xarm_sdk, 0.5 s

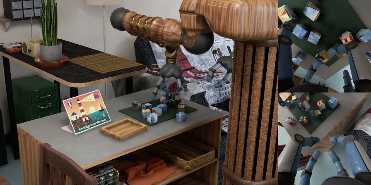R 624 -283 132, 17 62 -77, 22 -78 -58, 51, tips 0 -35 179, 35 0 179, 0 35 179, -35 0 179. L 635 9 103, 1 0 -100, 99 15 1, 33, tips 0 25 163, 125 0 173, 0 -27 163, -119 0 176. Base. Camera -1192 1175 857, 84 -44 -33, -47 -88 0
right.set_servo_cartesian([623.9, -283.3, 132.4, -142.9, -15.6, 4.5])
right.set_gripper_position(221)
right.move_thumb(0.0, -35.4, 178.8)
right.move_index(35.0, 0.0, 179.0)
right.move_middle(0.0, 35.1, 179.0)
right.move_ring(-35.0, 0.0, 179.0)
left.set_servo_cartesian([635.3, 9.0, 102.8, 179.6, -0.1, 98.9])
left.set_gripper_position(144)
left.move_thumb(0.0, 25.3, 163.0)
left.move_index(124.7, 0.0, 173.2)
left.move_middle(0.2, -27.4, 162.6)
left.move_ring(-119.4, 0.0, 175.6)
base.move(0.0, 0.0, 0.0)

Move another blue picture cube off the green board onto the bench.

right.set_servo_cartesian([623.5, -283.0, 132.2, -142.9, -15.6, 4.5])
right.set_gripper_position(223)
right.move_index(35.4, 0.0, 179.2)
right.move_middle(0.0, 35.4, 179.1)
right.move_ring(-35.4, 0.0, 179.1)
left.set_servo_cartesian([563.3, -58.6, 99.6, 179.8, -0.5, 140.2])
left.set_gripper_position(79)
left.move_thumb(0.0, 19.3, 159.0)
left.move_index(118.9, 0.0, 175.6)
left.move_middle(0.2, -18.5, 157.5)
left.move_ring(-115.6, 0.0, 177.4)
base.move(0.1, 0.0, 0.0)
